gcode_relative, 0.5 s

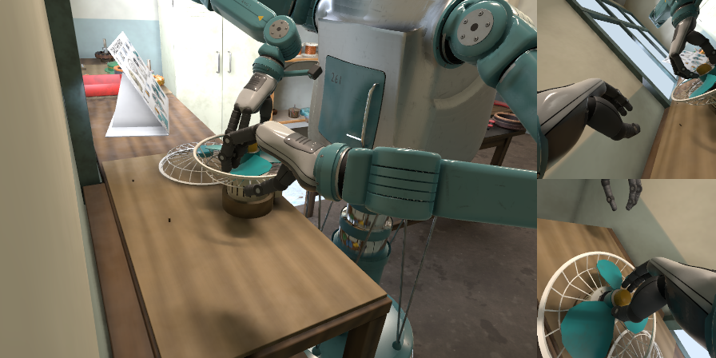R 375 -1 158, 0 -1 -100, 91 42 0, 41, tips 14 19 124, 21 74 125, 4 74 125. L 490 213 206, 35 -60 -72, -36 62 -70, 28, tips 15 -25 125, 21 -68 125, 4 -69 125. Base. Camera 684 630 440, -44 -77 -46, -89 46 6

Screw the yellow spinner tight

T1 G91 G1 X-0.9 Y-0.5 Z0.5 A0.1 B-0.2 C36.6 S41.1
T2 G91 G1 X0.0 Y0.0 Z0.0 A0.0 B0.0 C0.0 S28.4
